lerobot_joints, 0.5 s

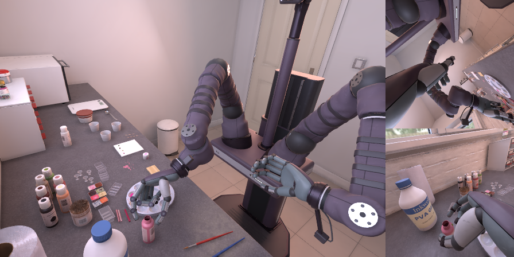R joints -37 49 -7 78 95 -37 -26, 738 129 87, 57 48 -67, 67 -74 3, 27, tips 15 12 139, 15 72 141, 7 35 78, -9 32 68, -22 32 61. L joints 24 12 -19 115 -133 -100 -56, 489 264 198, 65 -76 -8, 76 64 13, 0, tips 71 -109 89, 23 -80 119, 5 -83 127, -12 -78 121, -31 -68 103. Torso joints 479. Camera 910 514 594, -56 -68 -47, -79 61 5
{"right_j1.pos": -36.6, "right_j2.pos": 49.1, "right_j3.pos": -7.2, "right_j4.pos": 78.3, "right_j5.pos": 94.7, "right_j6.pos": -37.2, "right_j7.pos": -26.3, "right_grip.pos": 24, "right_thumb_x.pos": 14.6, "right_thumb_y.pos": 11.6, "right_thumb_z.pos": 139.1, "right_index_x.pos": 15.3, "right_index_y.pos": 72.1, "right_index_z.pos": 140.5, "right_middle_x.pos": 6.8, "right_middle_y.pos": 35.3, "right_middle_z.pos": 77.6, "right_ring_x.pos": -8.8, "right_ring_y.pos": 32.5, "right_ring_z.pos": 68.1, "right_little_x.pos": -21.9, "right_little_y.pos": 32.1, "right_little_z.pos": 60.8, "left_j1.pos": 23.7, "left_j2.pos": 11.7, "left_j3.pos": -18.7, "left_j4.pos": 115.5, "left_j5.pos": -132.7, "left_j6.pos": -100.4, "left_j7.pos": -56.5, "left_grip.pos": 0, "left_thumb_x.pos": 71.0, "left_thumb_y.pos": -108.6, "left_thumb_z.pos": 89.1, "left_index_x.pos": 22.5, "left_index_y.pos": -80.1, "left_index_z.pos": 119.3, "left_middle_x.pos": 5.0, "left_middle_y.pos": -83.5, "left_middle_z.pos": 126.7, "left_ring_x.pos": -12.4, "left_ring_y.pos": -77.6, "left_ring_z.pos": 120.9, "left_little_x.pos": -30.7, "left_little_y.pos": -67.7, "left_little_z.pos": 102.6, "t1.pos": 478.5}

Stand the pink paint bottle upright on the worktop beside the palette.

{"right_j1.pos": -37.7, "right_j2.pos": 39.8, "right_j3.pos": -7.9, "right_j4.pos": 85.3, "right_j5.pos": 97.4, "right_j6.pos": -37.5, "right_j7.pos": -30.2, "right_grip.pos": 24, "right_thumb_x.pos": 14.6, "right_thumb_y.pos": 11.2, "right_thumb_z.pos": 139.1, "right_index_x.pos": 15.3, "right_index_y.pos": 72.8, "right_index_z.pos": 140.5, "right_middle_x.pos": 6.8, "right_middle_y.pos": 35.4, "right_middle_z.pos": 79.8, "right_ring_x.pos": -8.8, "right_ring_y.pos": 32.3, "right_ring_z.pos": 70.2, "right_little_x.pos": -22.1, "right_little_y.pos": 31.4, "right_little_z.pos": 62.0, "left_j1.pos": 23.6, "left_j2.pos": 11.6, "left_j3.pos": -18.7, "left_j4.pos": 115.5, "left_j5.pos": -132.7, "left_j6.pos": -100.4, "left_j7.pos": -56.4, "left_grip.pos": 0, "left_thumb_x.pos": 71.6, "left_thumb_y.pos": -108.8, "left_thumb_z.pos": 89.3, "left_index_x.pos": 22.5, "left_index_y.pos": -80.4, "left_index_z.pos": 119.4, "left_middle_x.pos": 5.0, "left_middle_y.pos": -82.9, "left_middle_z.pos": 126.4, "left_ring_x.pos": -12.3, "left_ring_y.pos": -77.7, "left_ring_z.pos": 121.0, "left_little_x.pos": -30.7, "left_little_y.pos": -67.9, "left_little_z.pos": 102.7, "t1.pos": 478.1}
